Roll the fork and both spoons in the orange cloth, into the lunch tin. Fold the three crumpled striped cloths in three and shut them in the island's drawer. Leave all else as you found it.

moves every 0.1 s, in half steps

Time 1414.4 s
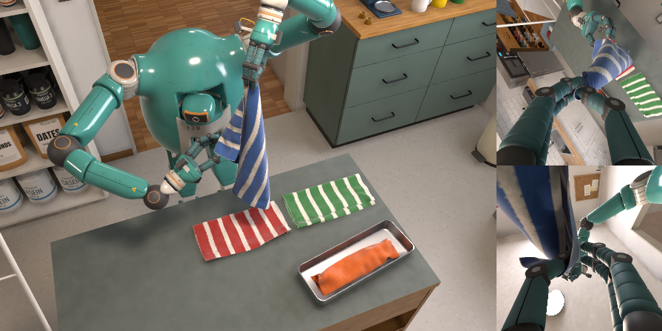C550 R473729465574463557439500579001t500490646i512509647m488508647e362734460 L497675466473581448535558573000t500501645i512500647m488493648e550676539

Rt500505500i500495500m500494500
Rt500505500i500495500m500494500
Rt500506500i500494500m500494500
Rt500505499i500496500m500497499
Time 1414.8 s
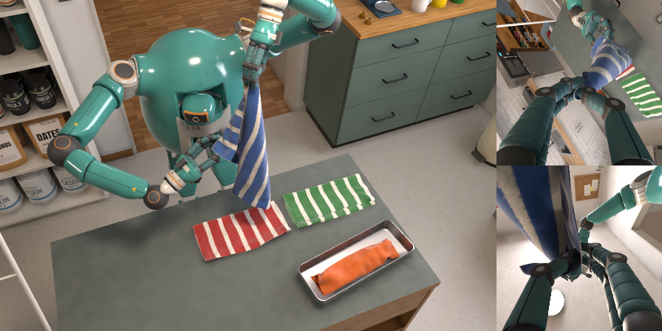C550 R473729465574463557439500579000t500493647i512505648m488505649e362734460 L497675466473581448535558573000t500501645i512500647m488493648e550676539

Rt500513494i500491496m500489495
Rt500523487i500482491m500480490
Rt500529481i500477487m500475486
hold
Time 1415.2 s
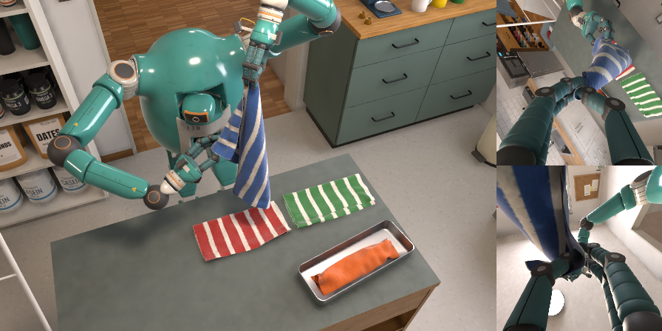C550 R473729465574463557439500579000t500495646i512503647m488502647e362734460 L497675466473581448535558573000t500501645i512500647m488493648e550676539

Rt500528482
L500500500502498502500
L500500500506486509500
L500500500509472517500
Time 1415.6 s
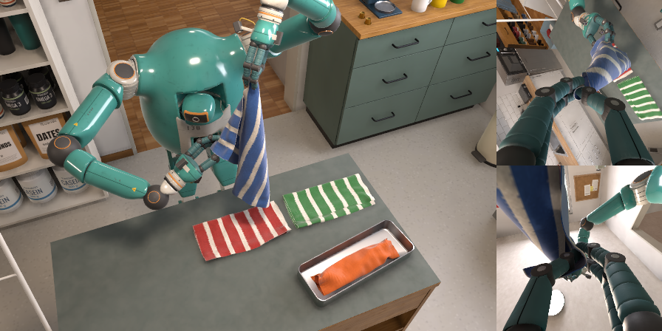C550 R473729465574463557439500579000t500495646i512503647m488502647e362734460 L497675466473582449527557577000t500501645i512500647m488493648e550676539

L500500500512462522500
L500500500513458526500
L500500500514456528500
L500500500514454530500
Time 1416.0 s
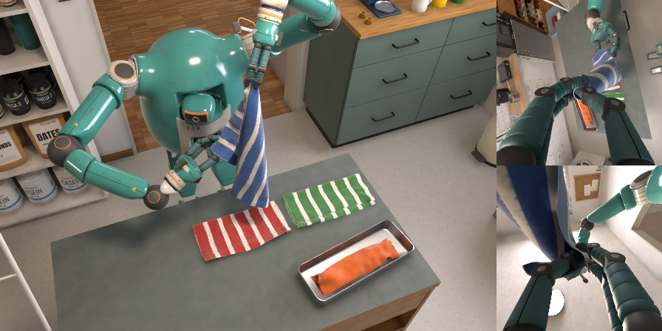C550 R473729465574463557439500579000t500495646i512503647m488502647e362734460 L497675466473582449490551586000t500501645i512499647m488494647e550675540

L500498500516452531500e499488515
L500498500519448533500
L500500500519446533500
L500500500517444535500
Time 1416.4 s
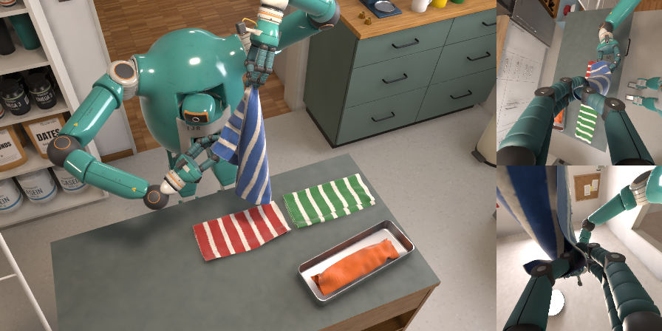C550 R473729465574463557439500579000t500495646i512503647m488502647e362734460 L497675466473582449446531578000t500500645i512499647m488494647e549673542

L500500502517442537500
L500500502519442537500
L500500500521440537500
L500500498522438539500
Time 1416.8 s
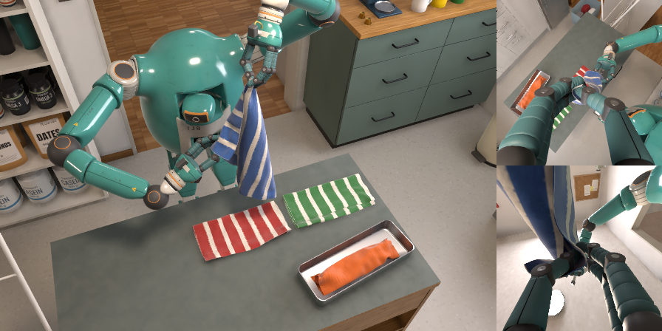C550 R473729465574463557439500579000t500495646i512503647m488502647e362734460 L497675466473582449410497543000t500500644i512498647m488495647e549672544

L500500500520438539500
L500500500520438539500
L500500500520438539500
L500500500522438539500e494486513
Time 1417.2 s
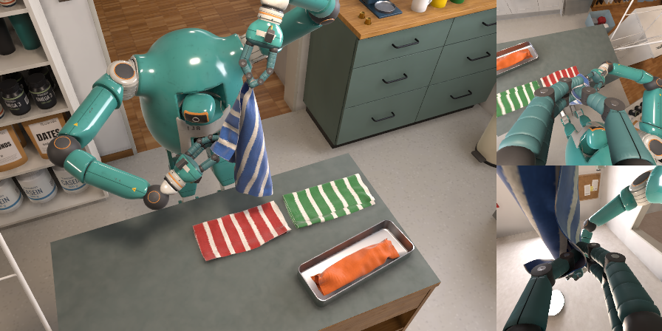C550 R473729465574463557439500579000t500495646i512503647m488502647e362734460 L497675466473581448405470503000t500500644i512498647m488495647e549671545

L500500500522438539500
L500498500520438539500
L502500500519438537500
L502500502519440537500
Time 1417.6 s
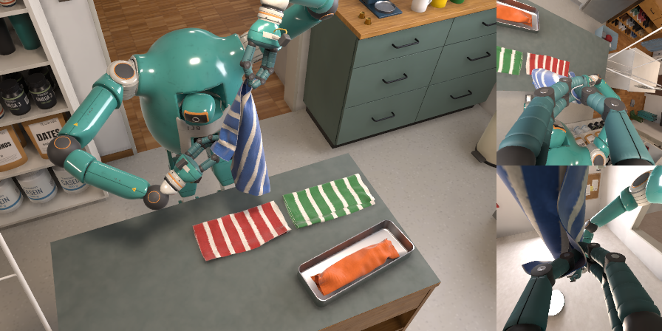C550 R473729465574463557439500579000t500495646i512503647m488502647e362734460 L497675466473581448427448456000t500500644i512498647m488495647e548668548

L500500500519442537500
L498498500519444535500
L500500500519444533500
L500500500519446533500
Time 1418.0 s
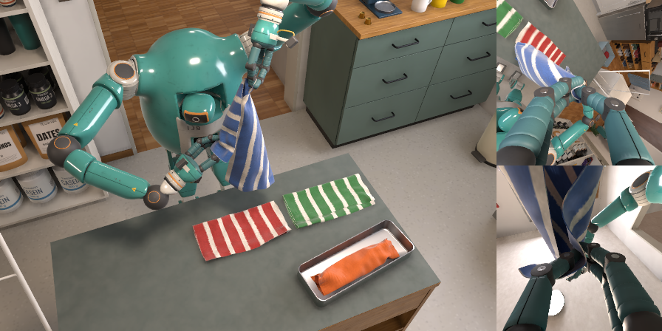C550 R473729465574463557439500579000t500495646i512503647m488502647e362734460 L497675466474582449467442425000t500500644i512498647m488495647e547667549

L500500500516450531500e496492511
L500500500516452530500
L500500500516454528500
L500500500514458528500
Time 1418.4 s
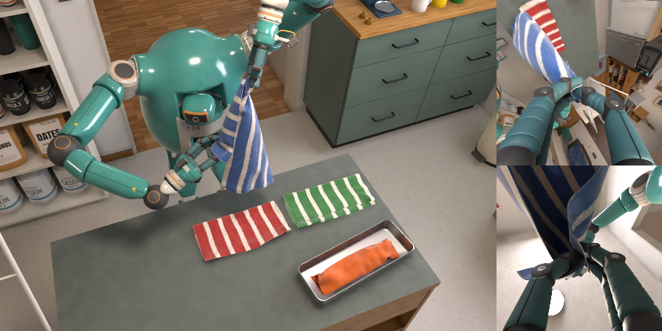C550 R473729465574463557439500579000t500495646i512503647m488502647e362734460 L497675466474582449508449415000t500500644i512498647m488495647e546665551

L500500500513462524500
L502500500512468520500
L500498500507480513500
hold
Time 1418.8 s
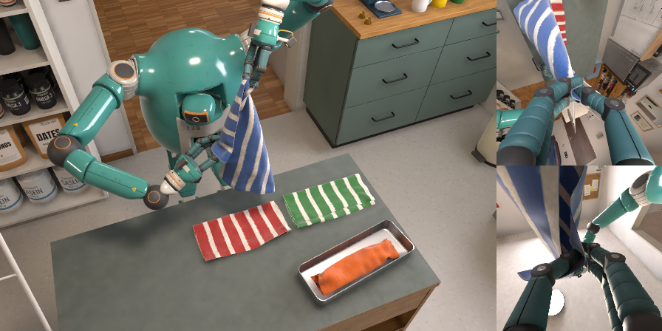C550 R473729465574463557439500579000t500495646i512503647m488502647e362734460 L497675466473581449530457415000t500500644i512497647m488495647e546665552

hold
hold
hold
hold
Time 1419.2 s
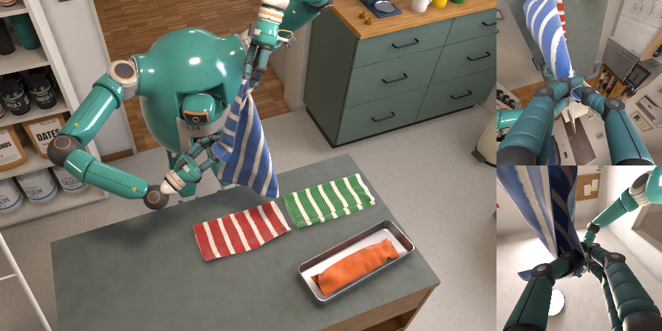C550 R473729465574463557439500579000t500495646i512503647m488502647e362734460 L497675466473581449530456415000t500500644i512497647m488495647e546665552

hold
hold
hold
hold
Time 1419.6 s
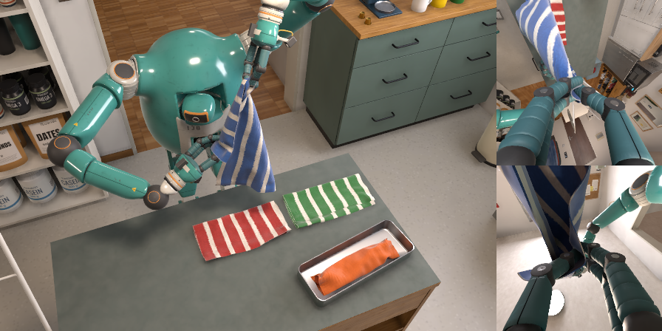C550 R473729465574463557439500579000t500495646i512503647m488502647e362734460 L497675466473581449530456415000t500500644i512497647m488495647e546665552

hold
hold
hold
hold
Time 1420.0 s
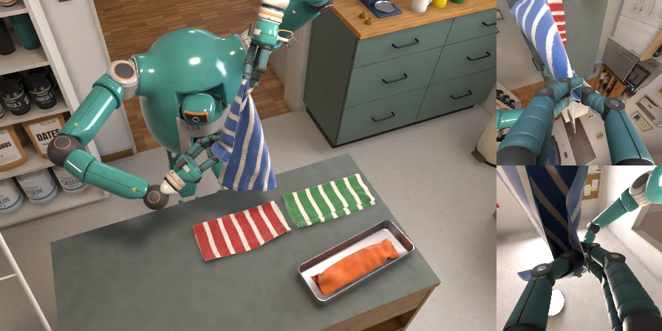C550 R473729465574463557439500579000t500495646i512503647m488502647e362734460 L497675466473581449530456415000t500500644i512497647m488495647e546665552

hold
hold
hold
hold
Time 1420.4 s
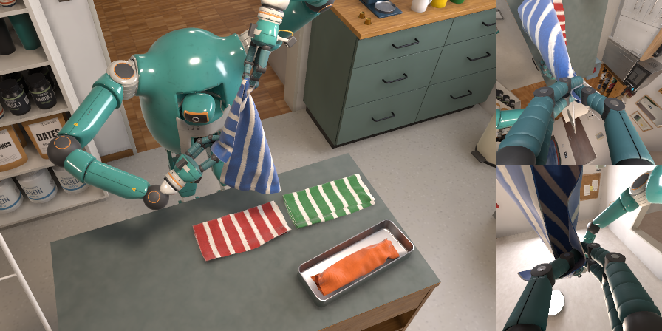C550 R473729465574463557439500579000t500495646i512503647m488502647e362734460 L497675466473581449530456415000t500500644i512497647m488495647e546665552

hold
hold
hold
hold
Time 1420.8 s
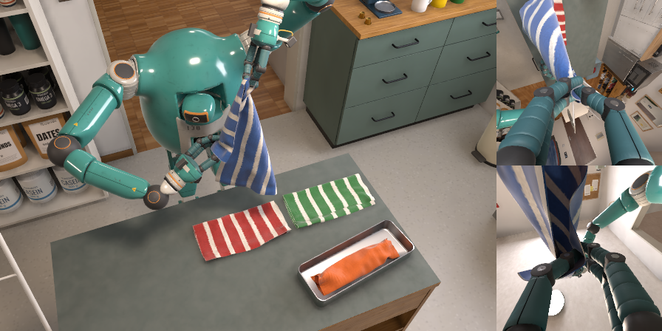C550 R473729465574463557439500579000t500495646i512503647m488502647e362734460 L497675466473581449530456415000t500500644i512497647m488495647e546665552

hold
hold
hold
hold
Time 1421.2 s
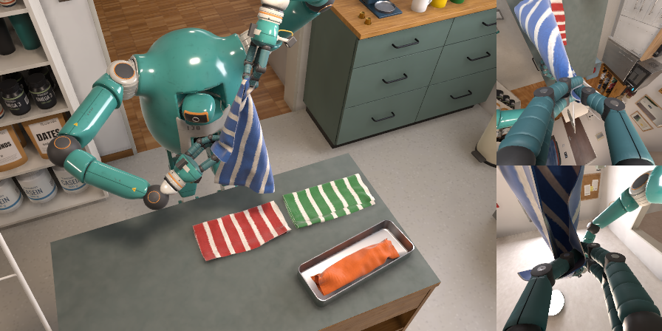C550 R473729465574463557439500579000t500495646i512503647m488502647e362734460 L497675466473581449530456415000t500500644i512497647m488495647e546665552

hold
hold
hold
hold
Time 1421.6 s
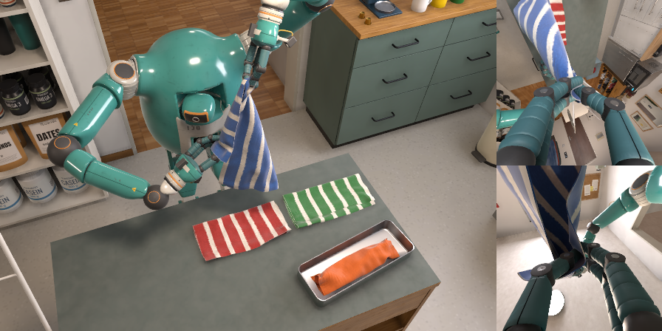C550 R473729465574463557439500579000t500495646i512503647m488502647e362734460 L497675466473581449530456415000t500500644i512497647m488495647e546665552

hold
hold
hold
hold
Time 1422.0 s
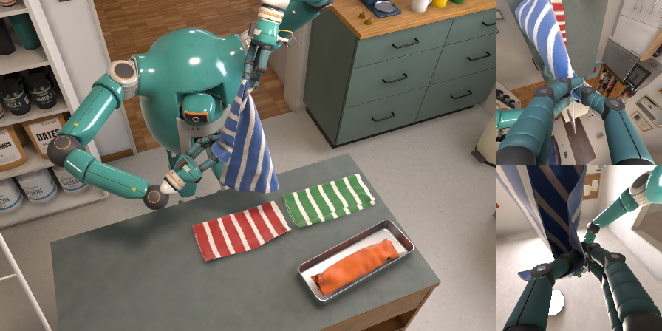C550 R473729465574463557439500579000t500495646i512503647m488502647e362734460 L497675466473581449530456415000t500500644i512497647m488495647e546665552

hold
hold
hold
hold
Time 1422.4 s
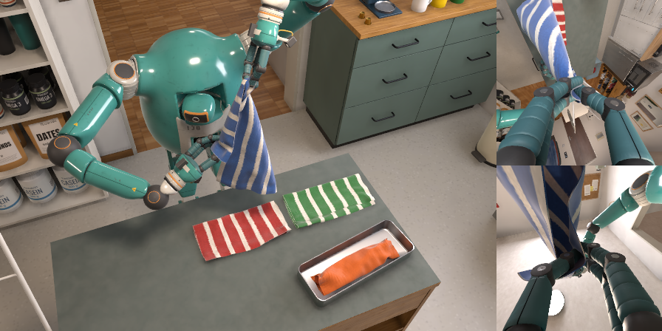C550 R473729465574463557439500579000t500495646i512503647m488502647e362734460 L497675466473581449530456415000t500500644i512497647m488495647e546665552

hold
hold
hold
hold
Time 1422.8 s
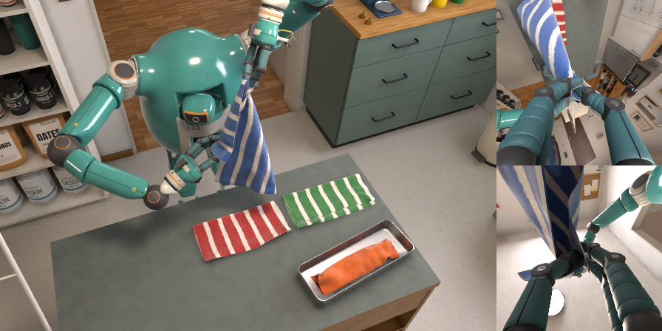C550 R473729465574463557439500579000t500495646i512503647m488502647e362734460 L497675466473581449530456415000t500500644i512497647m488495647e546665552

hold
hold
hold
hold
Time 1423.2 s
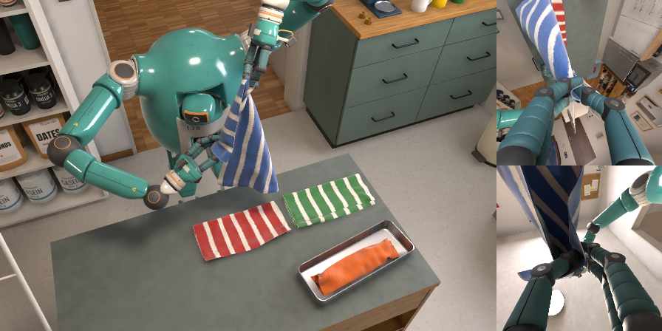C550 R473729465574463557439500579000t500495646i512503647m488502647e362734460 L497675466473581449530456415000t500500644i512497647m488495647e546665552

hold
hold
hold
hold
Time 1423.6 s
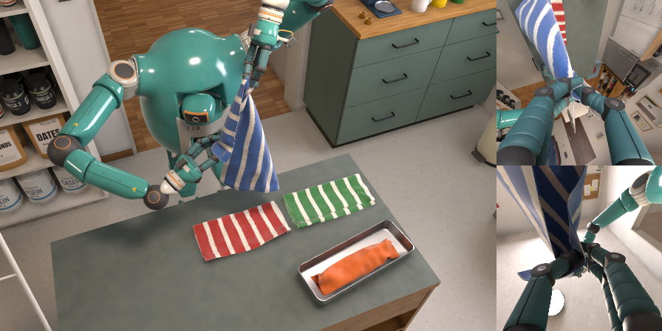C550 R473729465574463557439500579000t500495646i512503647m488502647e362734460 L497675466473581449530456415000t500500644i512497647m488495647e546665552

R496500501t500526484i500481489m500480488
R494500499t500514491i500490494m500490494
R492498500500502500500t500498497i500504498m500505498
R492498500t500489500i500511500m500512500
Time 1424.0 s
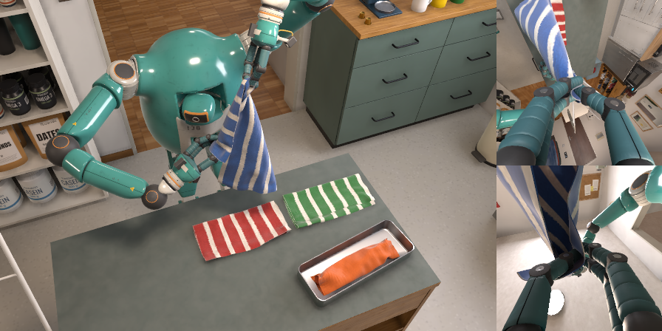C550 R472728465574463556440500580000t500494644i512505646m488504646e361734461 L497675466473581449530456415000t500500644i512497647m488495647e546665552

R490498500500502500500t500488500i500512500m500513500
R492498500500502500500t500490501i500511501m500511500
R491498498t500497500i500504500m500504500
R491498498500502500500
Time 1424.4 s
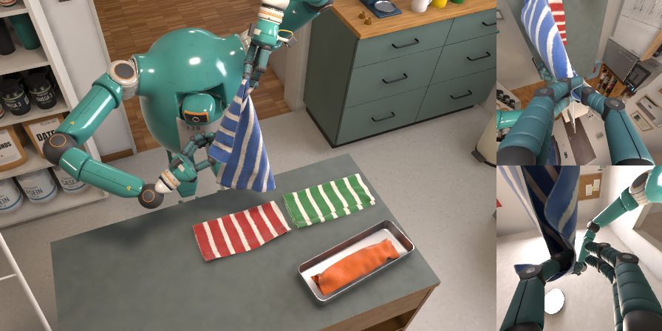C550 R470728465575463555441500581015t500483645i512516646m488516646e359733461 L497675466473581449530456415000t500500644i512497647m488495647e546665552

R492498500i500499500
R492498502500502500500m500499500
R492498500502502500500
R492498500500502500500e493492503
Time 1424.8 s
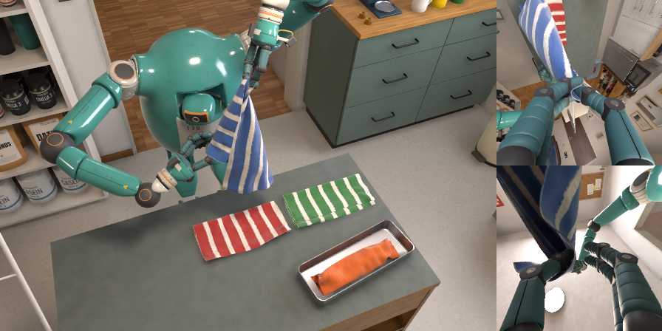C550 R468728465576462553442500582014t500484645i512515646m488515646e357733462 L497675466473581449530456415000t500500644i512497647m488495647e546665552

R492498500500502500500e493490503
R492498500500502500500
R492500500500502500500 L500502500
R492498500500502500500
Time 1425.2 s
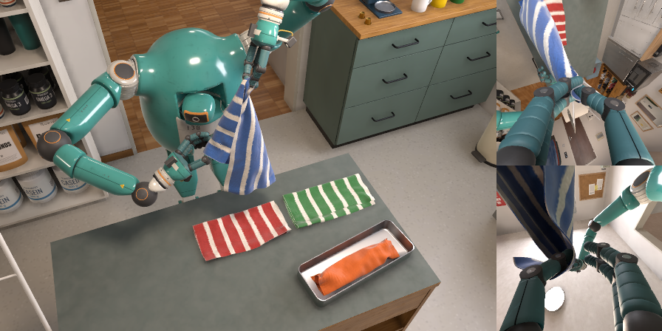C550 R466727465577463552443500582014t500484645i512515646m488515646e355731463 L497675466473582449530456415000t500500644i512497647m488495647e546665552

R492498500500502500500
R492498500500502500500
hold
hold
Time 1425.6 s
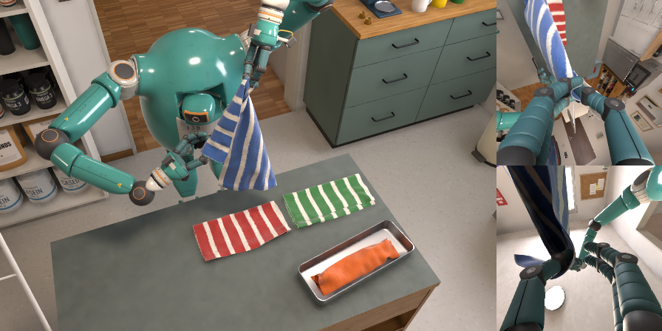C550 R465727465577463552444500583014t500484645i512515646m488515646e353731464 L497675466473581449530456415000t500500644i512497647m488495647e546665552

hold
hold
hold
hold
